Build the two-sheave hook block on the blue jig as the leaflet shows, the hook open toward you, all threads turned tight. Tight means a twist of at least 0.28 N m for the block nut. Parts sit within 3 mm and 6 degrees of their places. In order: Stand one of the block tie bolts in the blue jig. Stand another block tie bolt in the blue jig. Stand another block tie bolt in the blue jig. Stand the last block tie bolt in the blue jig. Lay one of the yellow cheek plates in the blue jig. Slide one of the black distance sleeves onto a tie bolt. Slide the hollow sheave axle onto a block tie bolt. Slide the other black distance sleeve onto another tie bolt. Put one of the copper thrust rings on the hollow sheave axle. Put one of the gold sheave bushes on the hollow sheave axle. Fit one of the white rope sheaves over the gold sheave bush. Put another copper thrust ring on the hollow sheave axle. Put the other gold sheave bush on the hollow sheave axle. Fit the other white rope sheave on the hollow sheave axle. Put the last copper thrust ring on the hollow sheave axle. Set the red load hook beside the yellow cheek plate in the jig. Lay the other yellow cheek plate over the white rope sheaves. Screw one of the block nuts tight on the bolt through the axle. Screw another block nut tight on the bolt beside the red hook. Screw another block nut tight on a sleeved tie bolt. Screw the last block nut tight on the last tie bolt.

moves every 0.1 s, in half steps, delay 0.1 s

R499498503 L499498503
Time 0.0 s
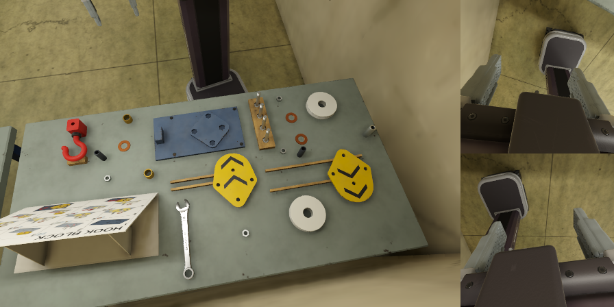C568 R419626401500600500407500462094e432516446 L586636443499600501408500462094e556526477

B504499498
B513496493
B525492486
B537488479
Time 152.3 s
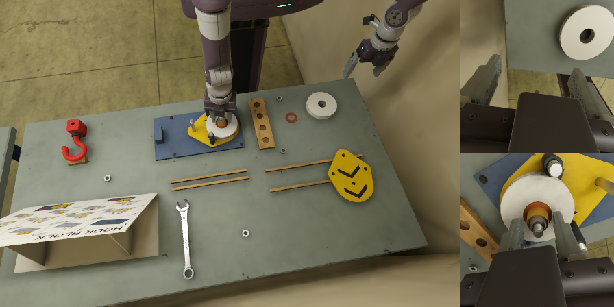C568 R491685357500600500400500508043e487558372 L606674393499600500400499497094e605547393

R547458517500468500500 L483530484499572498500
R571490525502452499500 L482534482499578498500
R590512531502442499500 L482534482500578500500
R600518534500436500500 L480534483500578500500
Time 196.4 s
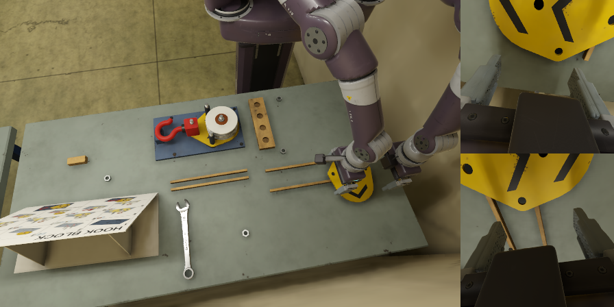C568 R580692308500600500516500401094e545588348 L617693313499600500484500599094e608573345

hold
hold
R502514499 L502514508
R504530498 L501530515500498500500
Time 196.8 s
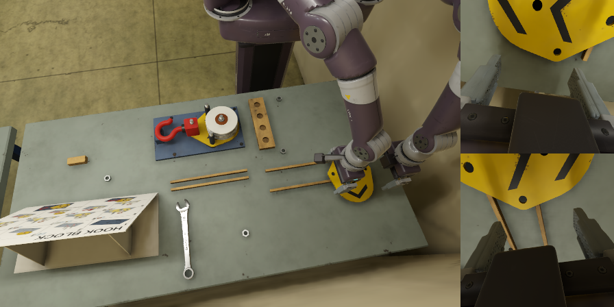C568 R580692308500600500516500401094e546589348 L617694314499600500484500599094e609574345

R502542499 L500540513
R500542500 L498542510
R498534501 L498534505
R499524503 L496524502
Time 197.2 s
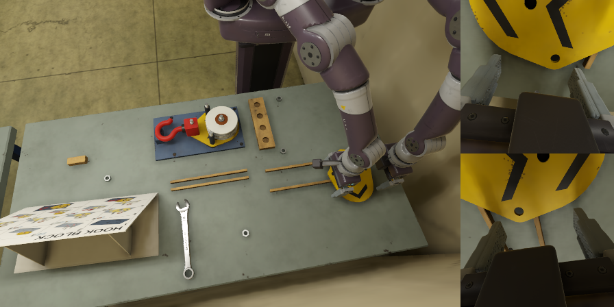C568 R580701307500600501516501401094e546599348 L617702316499600500483500598094e609581344

R502510504 L494510501
R506502504 L489502501
R508498503 L489498501
R506498504 L489498501
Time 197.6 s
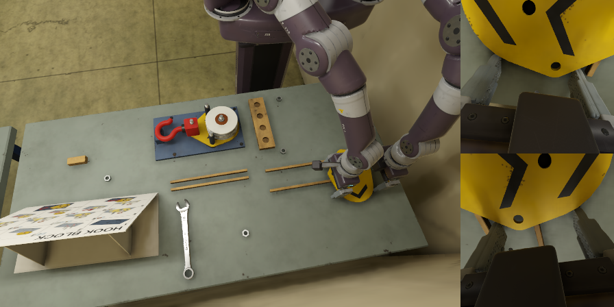C568 R581703308500600500516500401094e546601348 L616704315499600500483500599094e609583344

R508498503 L488498499
R510498502499500498500 L487498500
hold
hold
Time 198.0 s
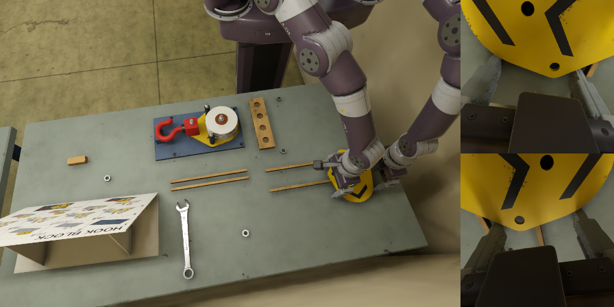C568 R582703308499600500517501401094e547601348 L616704315501600500483500599094e608583344

R510492502 L487494500
R510488502 L487488500
R512482501 L486482498
R513476503 L486478498
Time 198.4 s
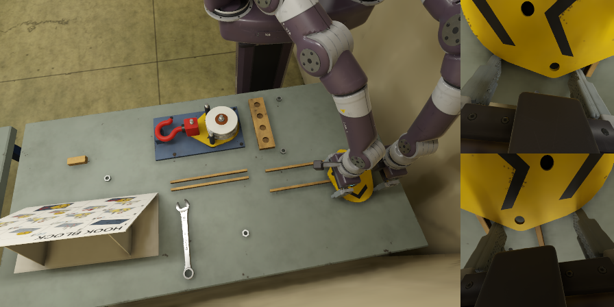C568 R581703308498600501517501401094e547601348 L616703315501600501483500599094e608582344

R515472504 L484478499
R518474504 L484480499
L486486498
L485490496
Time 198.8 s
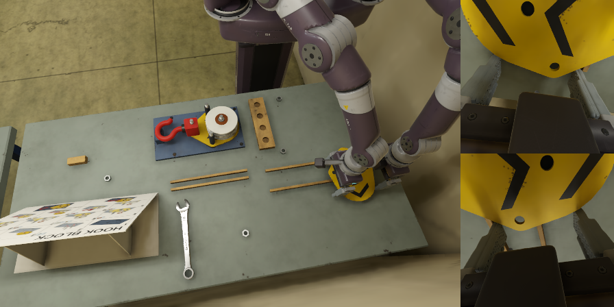C568 R581699308497600500516501401094e547598348 L615700316501600501483500599094e607579344

hold
hold
hold
R506484504499496494500 L471490504498496505500
